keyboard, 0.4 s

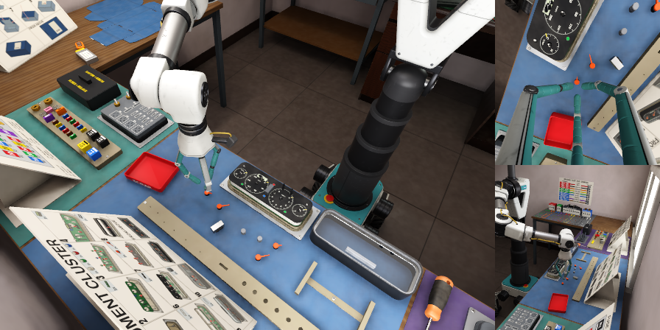R -115 619 430, 0 100 0, -61 0 -79, 20, tips 0 -17 199, 14 8 199, -15 8 199. Base. Camera 684, 0 79 62, 100 0 0

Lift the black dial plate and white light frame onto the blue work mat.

> r1 middle 0 0 1
